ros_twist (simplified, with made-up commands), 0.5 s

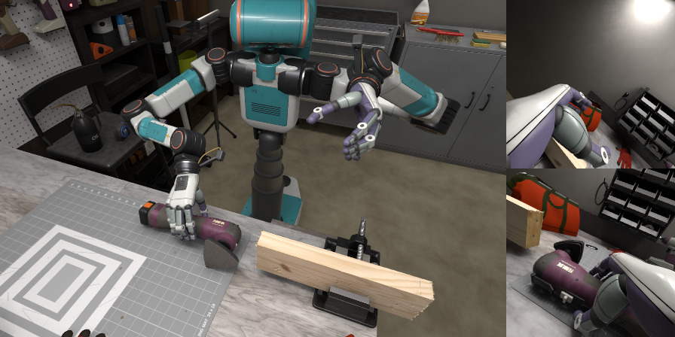R 628 -1 33, 21 34 -92, 97 8 25, 69, tips 15 6 122, 21 91 122, 4 88 123, -13 87 120, -28 91 103. L 566 271 347, 73 -63 -28, -65 -76 0, 80, tips 15 0 122, 21 -94 121, 4 -95 123, -13 -96 119, -28 -95 102. Camera 1034 292 634, -72 -26 -64, -34 94 1

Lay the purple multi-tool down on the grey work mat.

right_twist: {linear: {x: 0.002, y: -0.004, z: 0.000}, angular: {x: 0.00, y: 0.00, z: 0.00}}
right_gripper: {position: 0.071}
right_thumb: {thumb_x: 0.000, thumb_y: 0.000, thumb_z: 0.000}
right_index: {index_x: 0.000, index_y: -0.003, index_z: 0.001}
right_middle: {middle_x: 0.000, middle_y: 0.000, middle_z: 0.000}
right_ring: {ring_x: 0.000, ring_y: 0.000, ring_z: 0.000}
right_little: {little_x: 0.000, little_y: -0.004, little_z: 0.002}
left_twist: {linear: {x: 0.002, y: -0.004, z: 0.001}, angular: {x: 0.00, y: 0.00, z: 0.00}}
left_gripper: {position: 0.080}
left_thumb: {thumb_x: 0.000, thumb_y: 0.000, thumb_z: 0.000}
left_index: {index_x: 0.000, index_y: 0.000, index_z: 0.000}
left_middle: {middle_x: 0.000, middle_y: 0.000, middle_z: 0.000}
left_ring: {ring_x: 0.000, ring_y: 0.000, ring_z: 0.000}
left_little: {little_x: 0.000, little_y: 0.000, little_z: 0.000}
